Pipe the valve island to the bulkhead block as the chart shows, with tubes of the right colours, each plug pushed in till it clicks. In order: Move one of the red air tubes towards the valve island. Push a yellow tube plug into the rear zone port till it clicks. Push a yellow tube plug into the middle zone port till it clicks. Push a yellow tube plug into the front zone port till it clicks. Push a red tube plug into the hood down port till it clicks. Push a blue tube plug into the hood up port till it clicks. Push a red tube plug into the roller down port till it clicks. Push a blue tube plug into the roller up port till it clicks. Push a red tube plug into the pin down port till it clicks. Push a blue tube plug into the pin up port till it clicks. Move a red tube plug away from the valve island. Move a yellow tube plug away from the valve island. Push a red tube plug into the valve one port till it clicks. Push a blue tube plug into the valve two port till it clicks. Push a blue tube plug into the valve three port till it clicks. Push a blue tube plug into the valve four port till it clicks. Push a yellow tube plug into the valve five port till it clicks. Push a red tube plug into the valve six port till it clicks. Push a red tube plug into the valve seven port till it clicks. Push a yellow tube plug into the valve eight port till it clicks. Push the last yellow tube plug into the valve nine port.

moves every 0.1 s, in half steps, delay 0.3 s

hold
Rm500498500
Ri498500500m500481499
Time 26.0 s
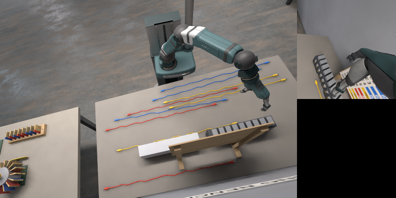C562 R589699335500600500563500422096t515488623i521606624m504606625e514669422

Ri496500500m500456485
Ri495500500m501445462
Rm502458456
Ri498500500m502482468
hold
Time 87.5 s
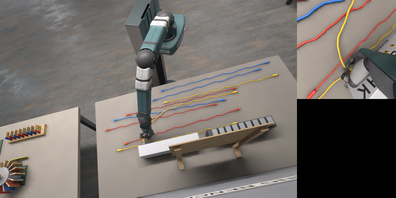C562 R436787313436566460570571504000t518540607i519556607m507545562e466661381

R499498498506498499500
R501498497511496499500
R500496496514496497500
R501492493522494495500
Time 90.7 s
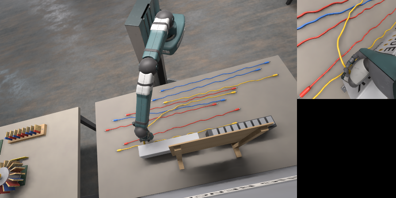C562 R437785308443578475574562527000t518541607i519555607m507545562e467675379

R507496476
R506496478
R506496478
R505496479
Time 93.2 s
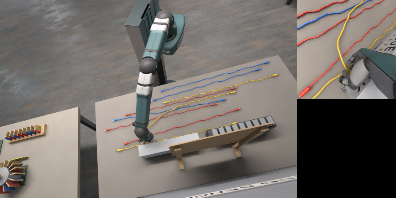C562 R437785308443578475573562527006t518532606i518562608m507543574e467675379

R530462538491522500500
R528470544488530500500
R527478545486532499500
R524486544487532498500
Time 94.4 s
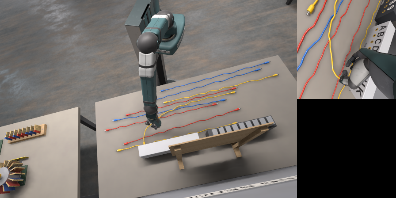C562 R452773331436576489575559472006t518532607i518562608m507543574e473639386

R523506551485530490500
R523506551485530490500
R523506551484530488500
R523508551484530488500
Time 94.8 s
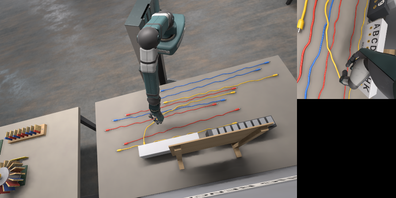C562 R457774342439579496569551448006t518532607i518562608m507543574e475635388

R523508551484530488500
R523508551483530486500
R523508551485528485500
R523510551485528485500
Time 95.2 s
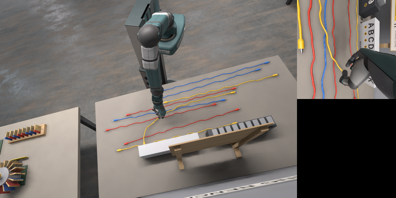C562 R462776353445584500558538428006t518532607i518562608m507543574e476633389

R523510551484528484500
R524510553484528484500
R524510553484526484500
R523510551484524484500
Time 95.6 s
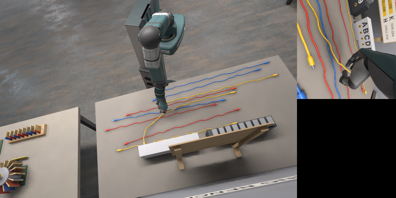C562 R468777364454589501544524413006t518532607i518562608m507543574e476634388

R521508543487522484500
R517506534489516488500
R511506524492512490500
R507504517494508494500
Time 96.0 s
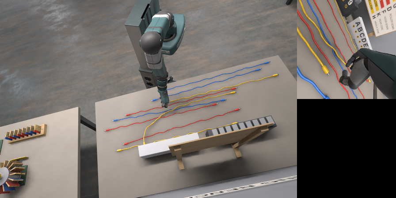C562 R474780375466594498528508404005t518532607i518562608m507543574e477640385

hold
R501500502
hold
hold
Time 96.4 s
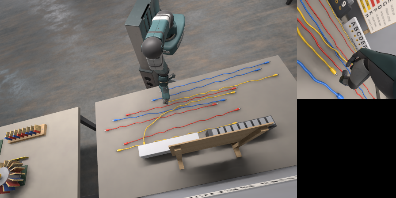C562 R477781381473596495518500402006t518532607i518562608m507543574e477646383

R510516501501500497500
R521532505502500495500
R525542504502500495500
R525542504502500495500
R517538502500500496500
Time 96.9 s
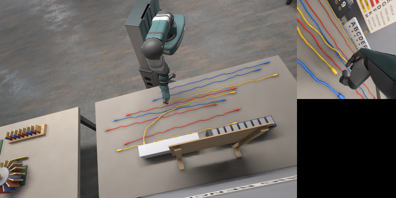C562 R477782381474596495518500402006t518532607i518562608m507543574e478647382

R507532501
R503526501
R502518499
R501514502
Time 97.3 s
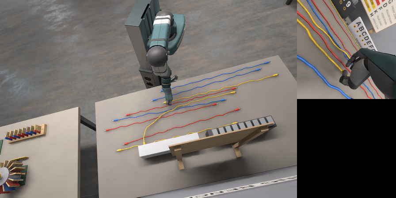C562 R482791382477597496518500402005t518532607i518562608m507543574e481657379

R500510500
hold
hold
Rt500502500
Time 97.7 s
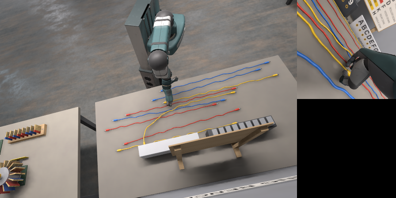C562 R482795382478597496518500402005t518532607i518562608m507543574e481662378

R500502500t500502499i500497499m499500499
Rt500502500i500497500m499501500
Rt500502499i500497499m500500499
Rt500501500i500498500m500500501
Rt500502499i500497499m500500499
Rt500499500i500499500m500500501
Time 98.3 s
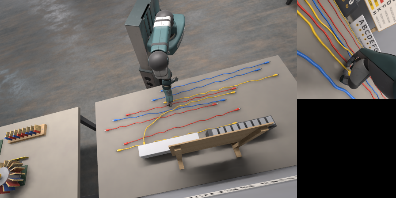C562 R482796382478597495518499402003t518534606i518561608m506543574e482663377

Rt500501499i501497499m500500499
R499504503t500498501i500499500m500500501
R499506503t500501500i500497499m500501500
R501508502t500499501i500499500
R499508503
R499508503t500504501i501496501m500500501
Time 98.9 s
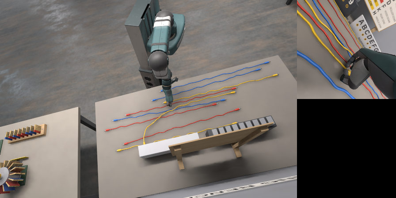C562 R482796382478597495518499402002t518535606i518560608m506543574e481663377

Rt500504500i500498500
Ri500501500
Rt500502500
hold
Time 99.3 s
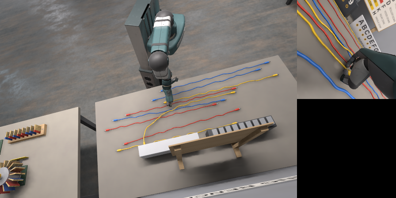C562 R483796382478597494518498402000t518536607i518559608m506544574e482663377

R499508503t500501500i500501501
Rt500503500
Ri500501501
hold
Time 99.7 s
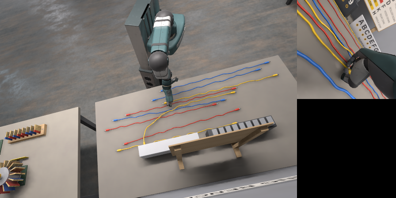C562 R483796382478597495518499402000t518539606i518560607m506544575e482664377

Rt500503500
hold
Rt500503500
Rt500503500i500501501
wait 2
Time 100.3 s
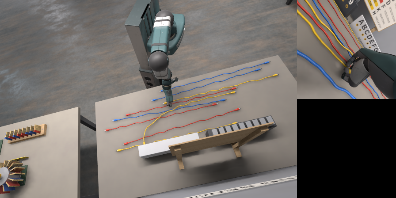C562 R483796382478597495518499402000t517542606i518561607m506544575e482664377

Rt501503500
hold
Rt501499500
Rt501502498i501497499m500500499
Rt501505497i501494498m500500497
Rt501508495i501493497
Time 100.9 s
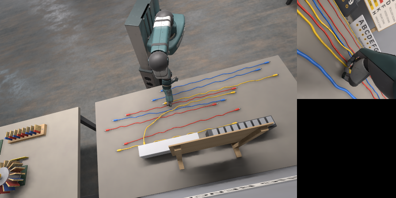C562 R483796382478597495518499402000t517543606i518561607m506544575e482664377

Rm500500497
Rm500500497
Rm500500497
Rt501507496m500500497
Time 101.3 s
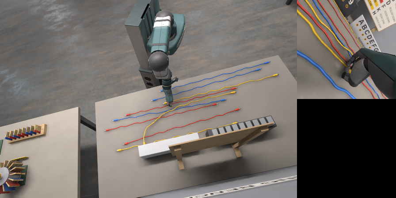C562 R483796382478597495518499402000t517543606i518560606m506544572e482664377

Rt501509495i501493497m500500497
Rt502512492i502490495m500500497
R498506501i502489495m500500497
R498500501t502512492m500500497
R498492501504498503500
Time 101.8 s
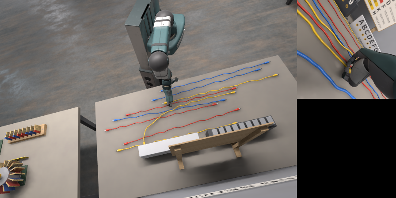C562 R483797382478597495518498402000t518543606i518560606m506544568e482664377

R496480497504496503500m500501498
R494466494503494505500t502511493i502491496
R491454484505488509500t501507496i501494498
R487448475508482514500t501505497i501496499
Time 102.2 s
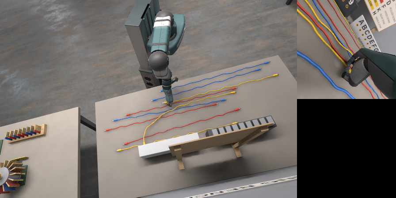C562 R483796382478597495519500402000t518544605i518559606m507544564e482662377

R482446467511478517500
R480450463513474520500
R476458461513470520500t501507496i501495498
R473466460513470520500t500506496i500495498
